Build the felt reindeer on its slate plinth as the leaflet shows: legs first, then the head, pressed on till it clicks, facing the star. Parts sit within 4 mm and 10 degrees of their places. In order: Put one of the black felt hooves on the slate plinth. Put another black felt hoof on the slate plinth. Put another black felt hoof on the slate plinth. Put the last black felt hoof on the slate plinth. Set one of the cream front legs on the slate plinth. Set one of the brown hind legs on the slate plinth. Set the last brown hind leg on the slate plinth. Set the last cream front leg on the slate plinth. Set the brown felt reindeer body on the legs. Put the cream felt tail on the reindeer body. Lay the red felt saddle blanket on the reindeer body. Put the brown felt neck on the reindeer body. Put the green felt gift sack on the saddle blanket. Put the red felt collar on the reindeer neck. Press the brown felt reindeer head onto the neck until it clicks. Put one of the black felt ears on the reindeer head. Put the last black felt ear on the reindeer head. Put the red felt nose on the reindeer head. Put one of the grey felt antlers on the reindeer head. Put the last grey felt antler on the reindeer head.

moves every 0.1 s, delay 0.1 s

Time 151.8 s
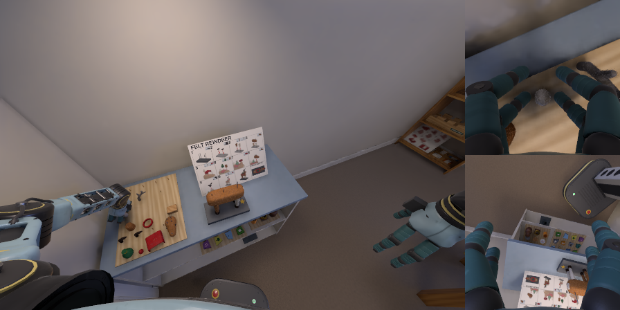C547 R607607285499600500420499439112t519434631i519566631m481566631r481434631e629565213 L365693332458591501502500600024t519519631i519479631m481479631r481521631e394586280

Lt500495500i500505500m500505500r500495500
Li500505500m500505500r500495500
Lt500499500i500501500m500501500r500499500
Lt500496499i500506498m500505498r500494498
Lm500506498
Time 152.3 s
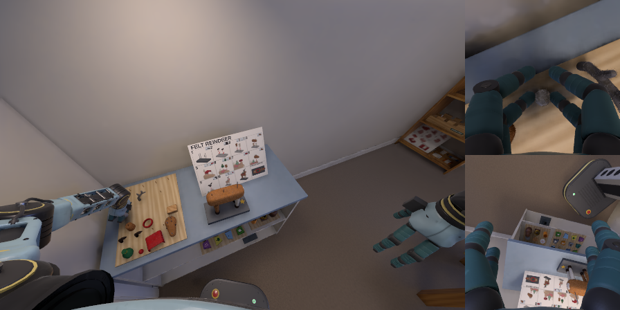C547 R607607285499600500420499439112t519434631i519566631m481566631r481434631e629565213 L365693332458591501502500600014t519514631i519484631m481483631r481517631e394586280

L501498499t500496499i500506498m500507498r500493498
L502488499
L506476500500498500500t500503501i500497502m500502501r500498501
L523468500500492500500
L542466501500485500500
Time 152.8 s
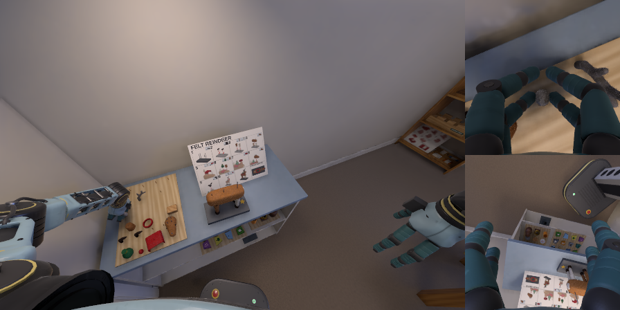C547 R607607285499600500420499439112t519434631i519566631m481566631r481434631e629565213 L367687332457591500500500600010t519513631i519487631m481484632r481516632e391582279

L558468501500479500500
L566469502500476500500m500503499r500497499
L570470502500475500500
L571471502499475500500m500504499r500496499
L571472501499475500500
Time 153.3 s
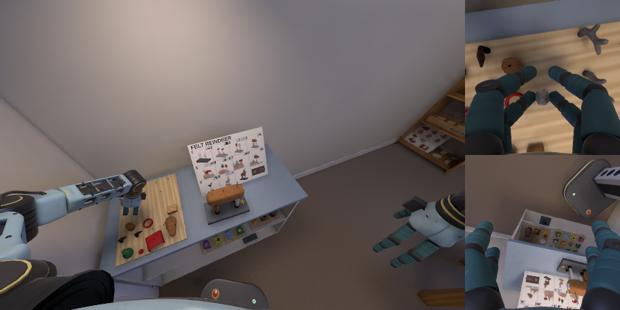C547 R607607285499600500420499439112t519434631i519566631m481566631r481434631e629565213 L391675332459591489471499596012t519514631i519485631m481484632r481516632e392579282

L572472501499475500500m500504498r500496498
L572472501499475500500e520506522
L572471502499475500500m500504498r500496498
L571472502499475500500
L571472501499475500500m500505499
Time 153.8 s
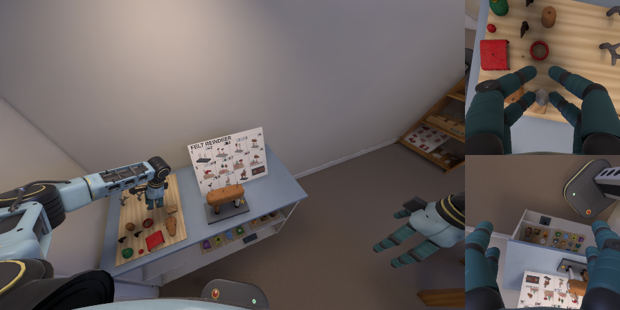C547 R607607285499600500420499439112t519434631i519566631m481566631r481434631e628565213 L419665333465591476441499581012t519514631i519485631m481485631r481515631e399582290

L571472501500475499500
L571471501500475499500m500505498r500496499
L571471501500475499500
L570472501499475500500m500505498r500495499
L570472500499475500500
